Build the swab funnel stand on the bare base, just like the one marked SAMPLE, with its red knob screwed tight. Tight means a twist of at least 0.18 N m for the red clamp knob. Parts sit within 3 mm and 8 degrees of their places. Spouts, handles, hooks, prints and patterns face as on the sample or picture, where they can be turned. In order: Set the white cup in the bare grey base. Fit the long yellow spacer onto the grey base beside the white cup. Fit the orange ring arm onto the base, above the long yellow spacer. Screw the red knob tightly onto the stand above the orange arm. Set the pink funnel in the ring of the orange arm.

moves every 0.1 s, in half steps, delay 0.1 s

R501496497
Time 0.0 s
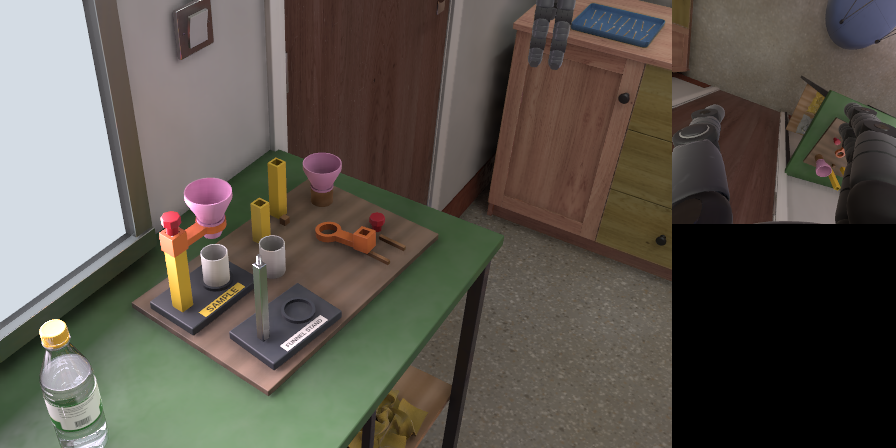C538 R590629541501600499474500404153t500408677i515590678m485590678e697516541

B503503503
B510512512
B518523522
B526533532
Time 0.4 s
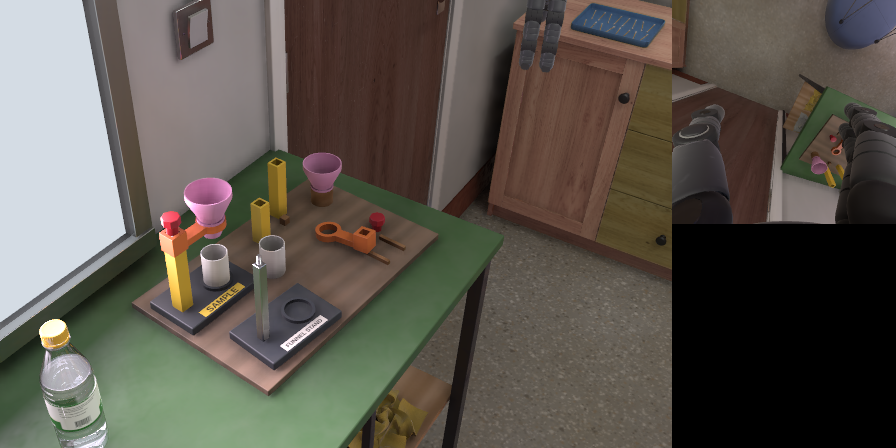C538 R575629532500600499478499402153t500408677i515590678m485590678e684516537

B531541539
B534545542
B535545543
B532541540
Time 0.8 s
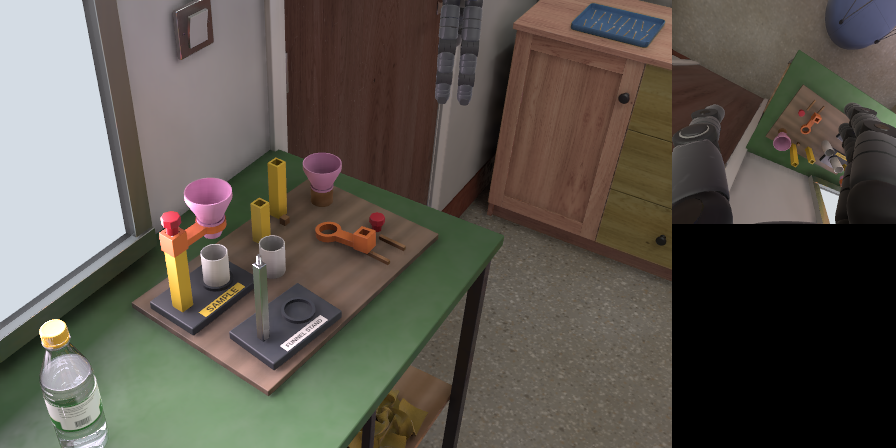C538 R534629502501600500491500400153t500408677i515590678m485590678e644516522

R507498502 B527534534
B520525525
B511514514
hold
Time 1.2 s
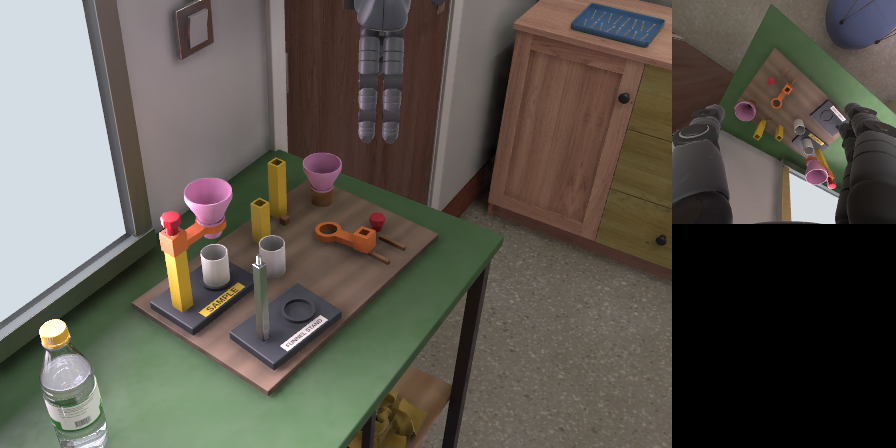C538 R517629486501600500497500400153t500408677i515590678m485590678e622517512

hold
hold
hold
hold
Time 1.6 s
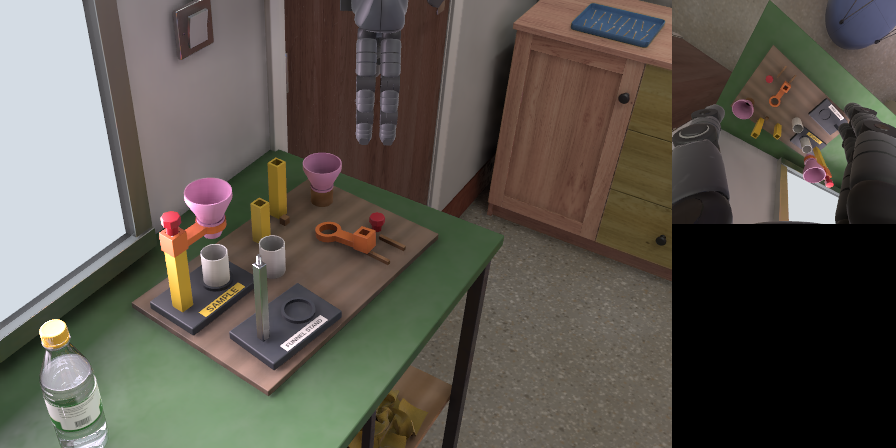C538 R518629487501600499497499400153t500408677i515590678m485590678e621516511

hold
hold
hold
R500500498t500508500i500492500m500492500e495494497
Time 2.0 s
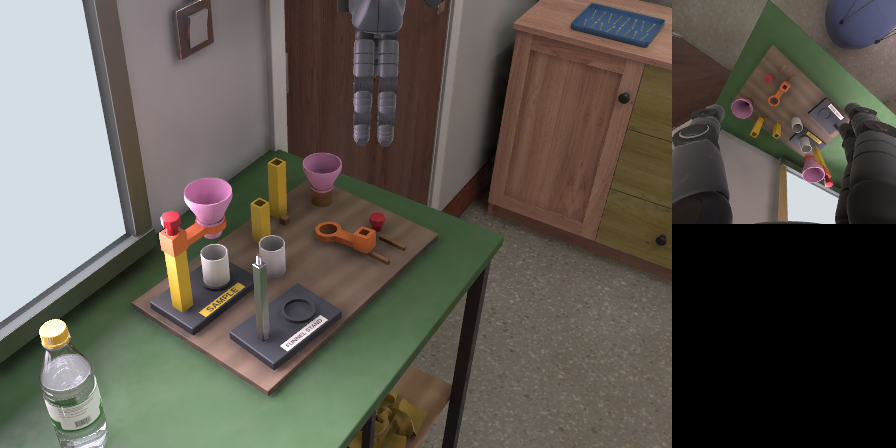C538 R518629487501600499497499400153t500409677i515590678m485590678e621516511

R497502495t500512500i500488500m500488500e491486490
R492506492500498500500t500511500i500489500m500489500e486494495
R488512493500496500500t500509499i500490499m500490499
R484516494500492502500t500507500i500489500m500489500
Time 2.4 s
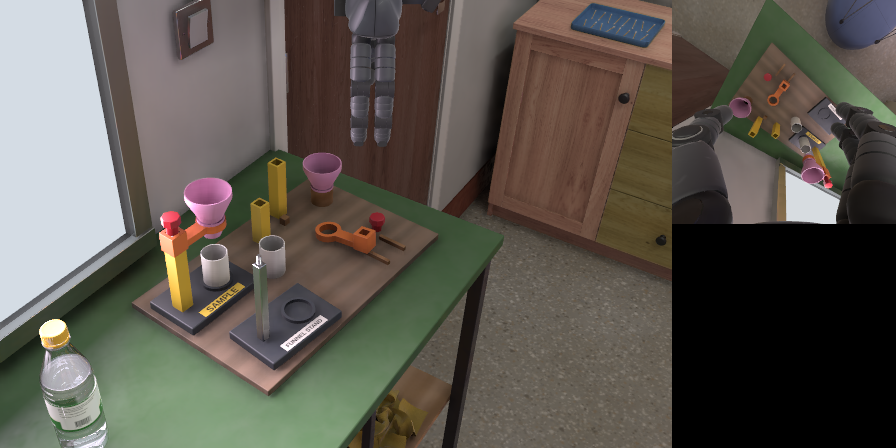C538 R515631486501600499499500400132t500422677i515576678m485576678e618514510

R483518492499488502500t500506500i500489500m500489500
R483520490499486502500t500506500i500489500m500489500
R481518490499484502500t500507500i500489500m500489500
R481520490499482502500t500507500i500489500m500489500
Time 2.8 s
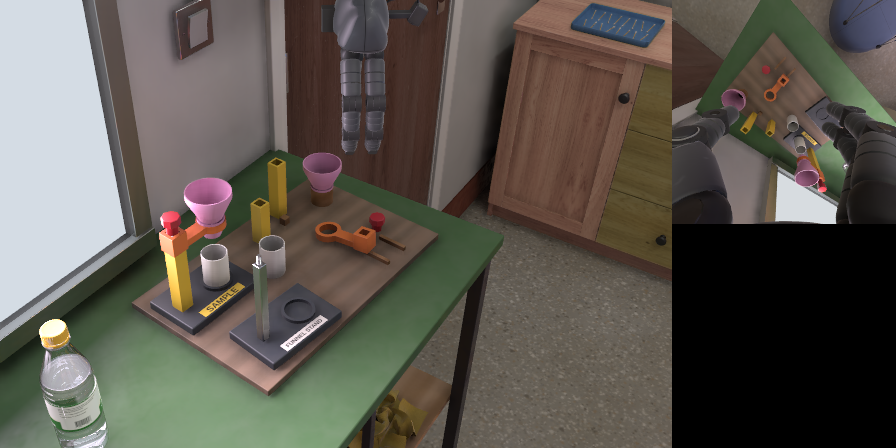C538 R510637484500600498511498401107t500431677i515560678m485560678e613516510

R481520490499482502500t500508500i500489500m500489500
R481522490499482502500t500509500i500488500m500488500
R481520490499482502500t500509500i500488500m500488500
R481520490499482502500t500509500i500488500m500488500
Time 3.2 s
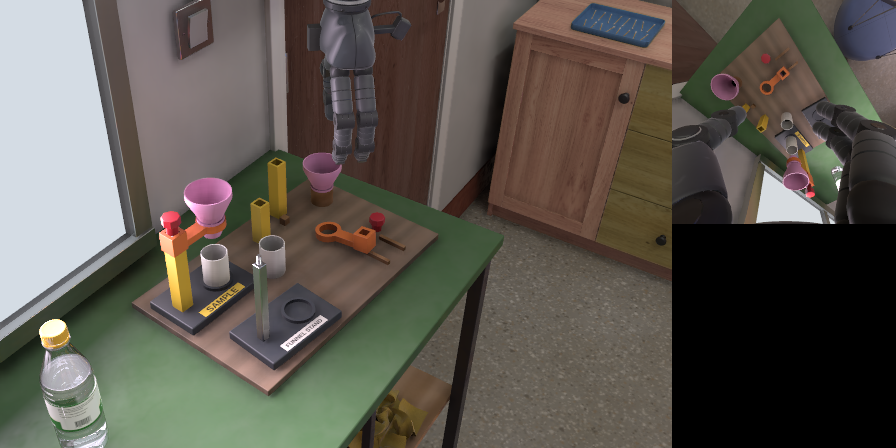C538 R506642483499600497525497403082t500442677i515546678m485546678e607517511

R481520490500482502500t500509500i500488500m500488500
R481522490499482504500t500509500i500488500m500488500
R481522490499482504500t500511500i500495500m500495500
R481520490499482502500t500512500i500495500m500495500
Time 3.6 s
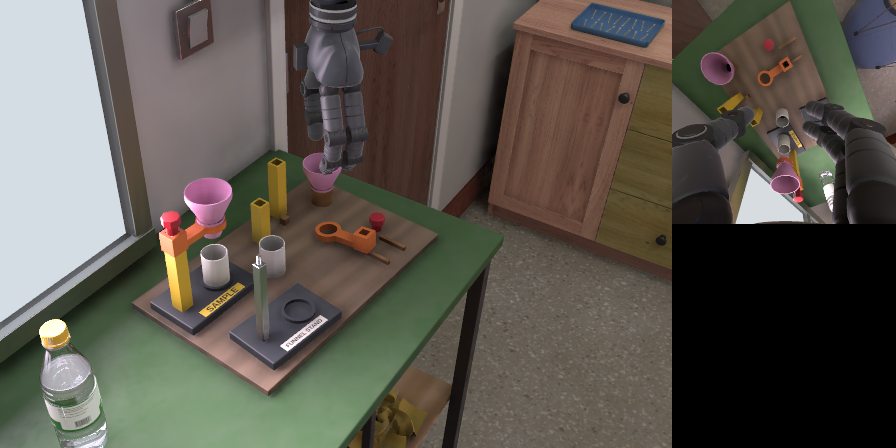C538 R501648481498600496538497408059t500454677i515535678m485535678e602518511

R481520490499482502500t500512500
R481520490499482502500t500503499i500496499m500496499
R481520490499482504500t500511497i500490498m500490498
R481520490499482504500t500503500i500499500m500499500
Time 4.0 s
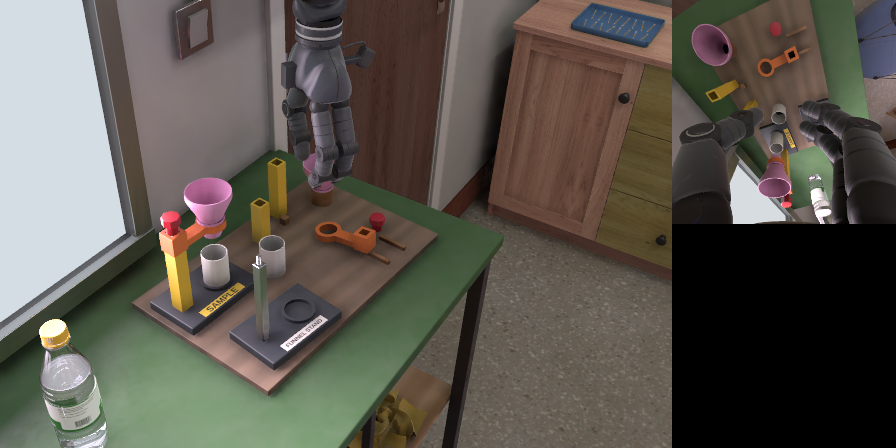C538 R496653479497600495551497414041t500465675i515528677m485528677e596520510

R481520490499482502500t500510498i500495499m500495499
R481522490500482502500t500500501i500505501m500505501
R481522490501482504500t500499501
R481522490499482504500
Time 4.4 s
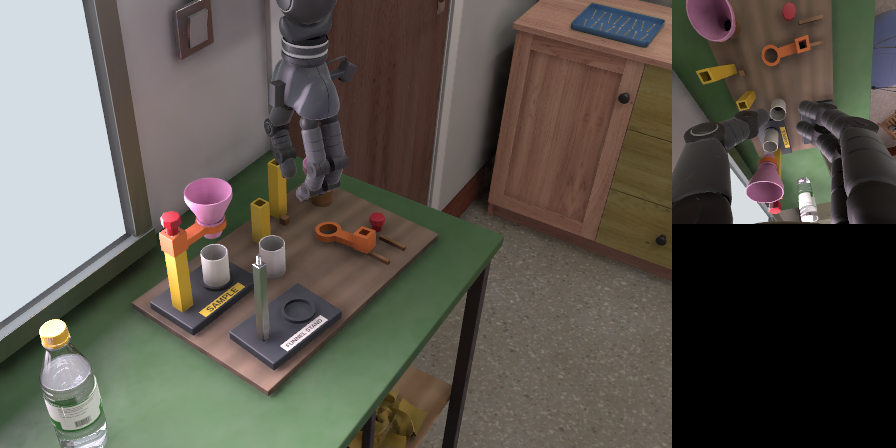C538 R491659478496600494563498422043t500467676i515532678m485532678e590521509

R483522492499482504500
R482520492499482504500
R481520490499482502500
R483520490499482502500
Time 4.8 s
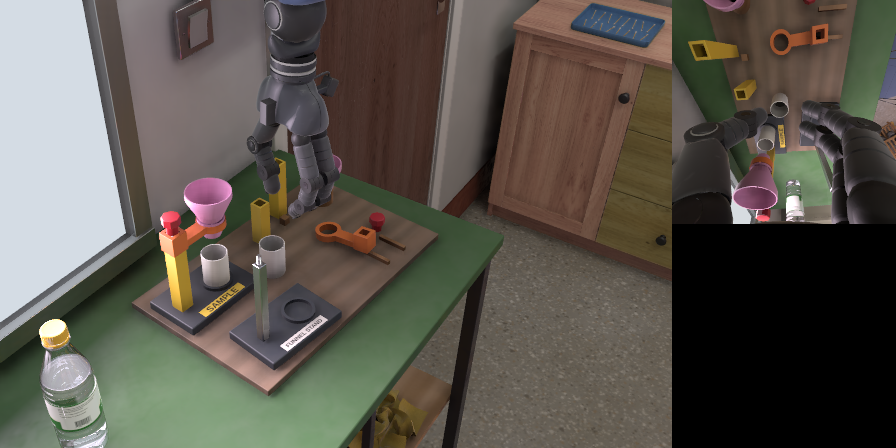C538 R487664476496600493572498431044t500466677i515532678m485532678e584523509

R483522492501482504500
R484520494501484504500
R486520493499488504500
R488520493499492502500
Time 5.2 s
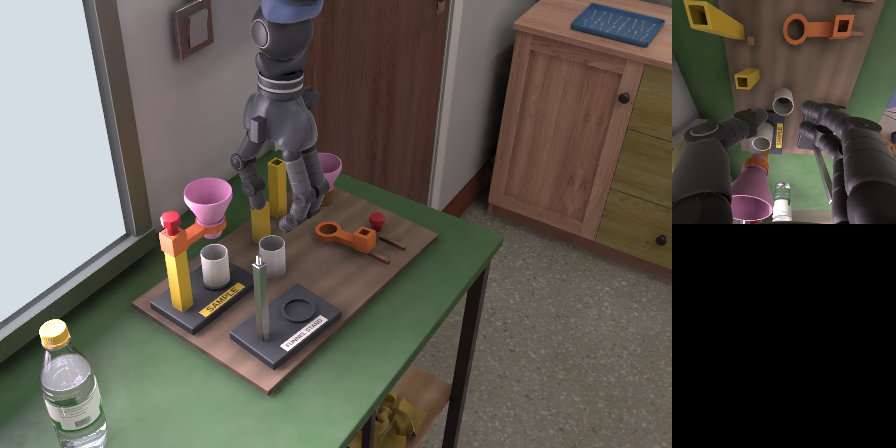C538 R484669475495600492580500440044t500466677i515533678m485533678e579524508

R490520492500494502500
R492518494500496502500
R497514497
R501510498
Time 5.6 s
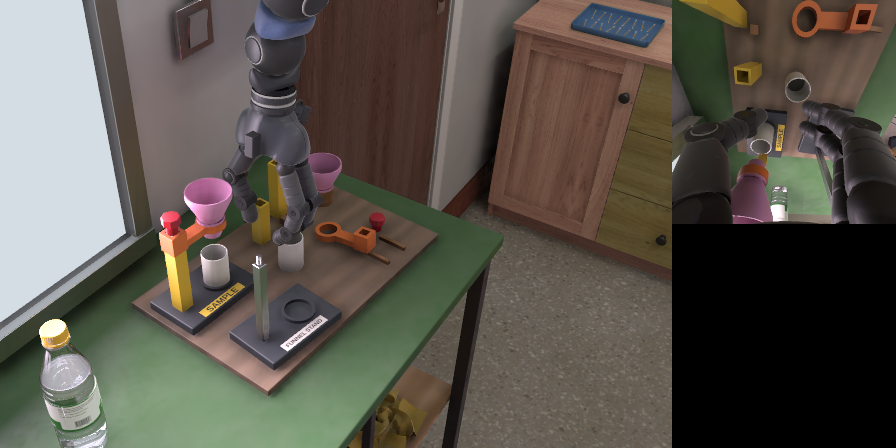C538 R481674474494599492582500442044t500466677i515533678m485533678e575526508

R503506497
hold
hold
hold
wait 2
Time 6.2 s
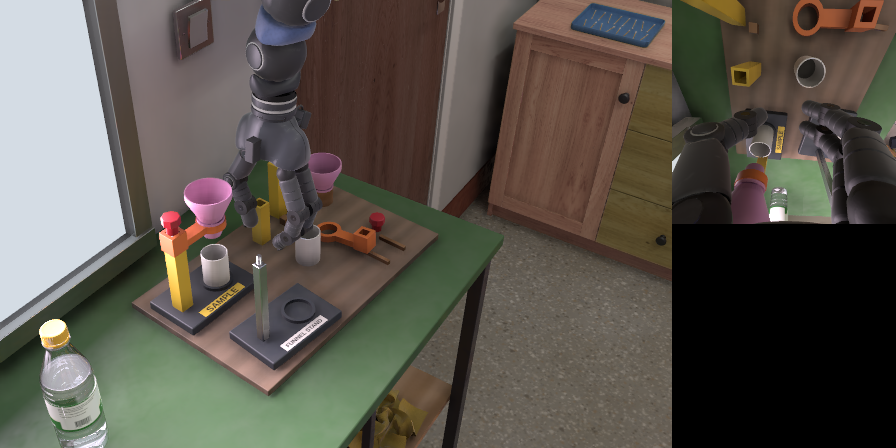C538 R482675474494599492582500442044t500466677i515533678m485533678e575527508

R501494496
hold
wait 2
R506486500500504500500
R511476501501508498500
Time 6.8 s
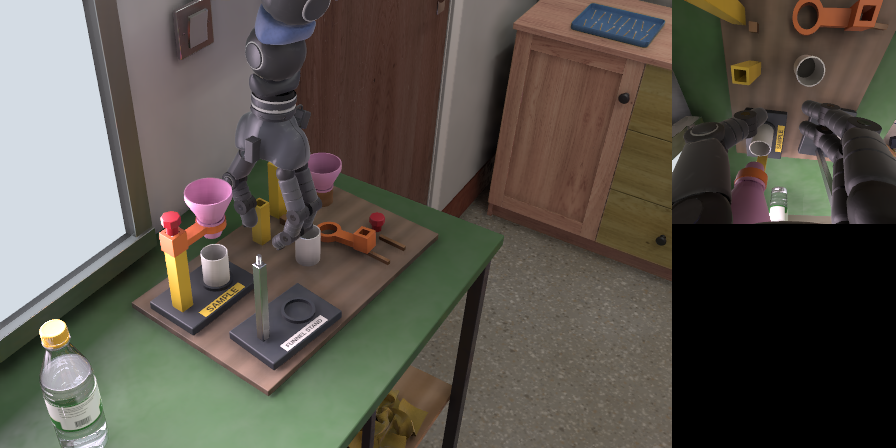C538 R482674474494599492581500441044t500466677i515533678m485533678e576526508

R517468504503516497500
R522464507503526495500
R530468511503532495500
R537478515505534495500
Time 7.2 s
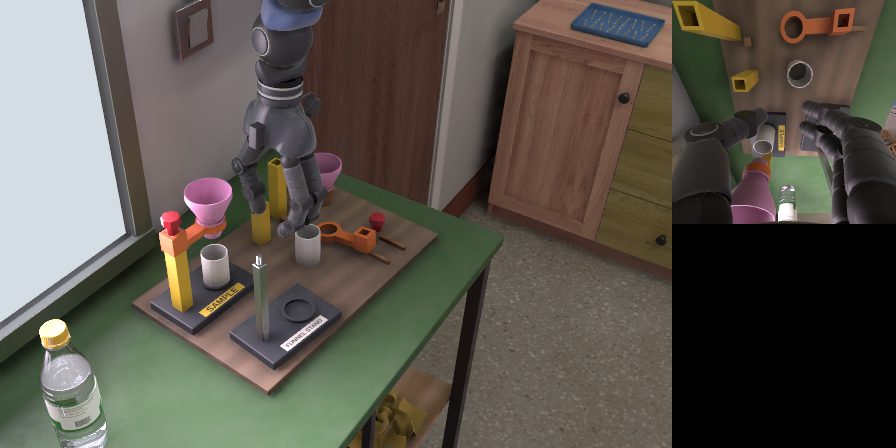C538 R486668476495600494571499430044t500466677i515533678m485533678e581524508

R539498517504536493500
R537516515504534493500
R530524513505530495500
R520524507503524497500
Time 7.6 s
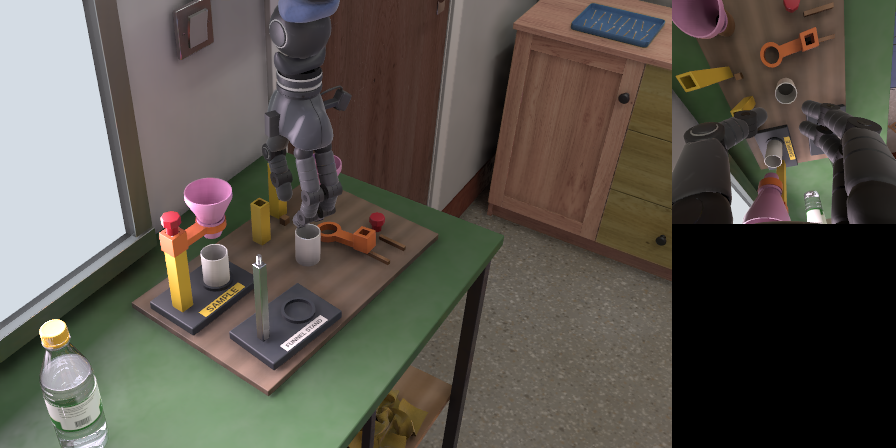C538 R494670480499600498549499413044t500466677i515533678m485533678e584526511

R513524503504514499500
R508522500502506500500
R506512499
hold
